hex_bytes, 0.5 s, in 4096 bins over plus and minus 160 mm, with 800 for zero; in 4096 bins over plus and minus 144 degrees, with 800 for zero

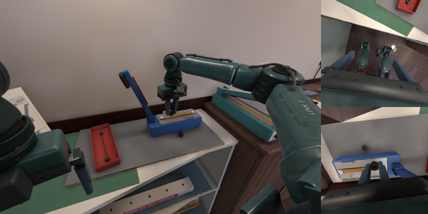R 46 318 505, -1 100 0, -90 -1 -43, 23. L -183 248 113, 0 100 0, 87 0 49, 110. Base. Camera 451, 0 51 86, 100 0 0

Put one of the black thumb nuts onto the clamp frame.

7D87D18407FD8007DBD5A800800800800800800000800800800
